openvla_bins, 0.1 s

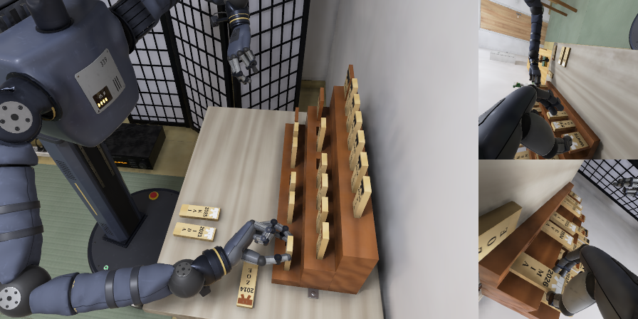R 101 191 719, 99 12 -6, 13 -75 65, 30, tips 15 24 124, 23 69 125, 6 69 125, -10 42 56, -22 42 51. L 34 -259 998, 52 72 46, 45 -69 57, 44, tips 15 -17 124, 24 -76 125, 7 -76 125, -9 -40 66, -21 -39 59. Base. Camera 1585, -5 -65 -76

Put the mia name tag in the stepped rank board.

128 129 129 128 128 128 41 128 128 128 128 128 128 128 128 128 128 128 128 128 128 128 128 128 128 128 128 128 117 128 128 128 128 128 128 128 128 128 128 128 128 128 128 128 128 128 128
